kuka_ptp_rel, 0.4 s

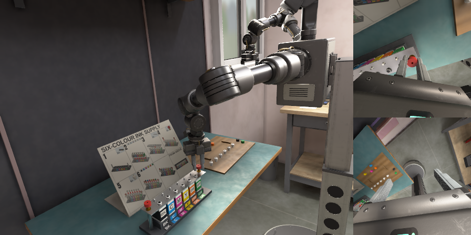R joints 144 38 -125 125 -68 34 -164, 420 -279 431, 0 -1 -100, -42 -91 0, 110. L joints 88 78 -112 114 -68 -10 85, 357 506 123, 0 0 -100, -63 -78 0, 23. Torso joints 909. Base. Camera -133 1209 606, 61 -74 -28, -78 -61 -10

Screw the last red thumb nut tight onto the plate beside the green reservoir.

R: PTP_REL {A1 0.04, A2 -0.01, A3 0.02, A4 0.00, A5 -0.01, A6 0.05, A7 0.01}
L: PTP_REL {A1 -0.92, A2 0.16, A3 1.21, A4 -0.16, A5 -0.25, A6 0.11, A7 -42.77}
L: GRIP(13.6)
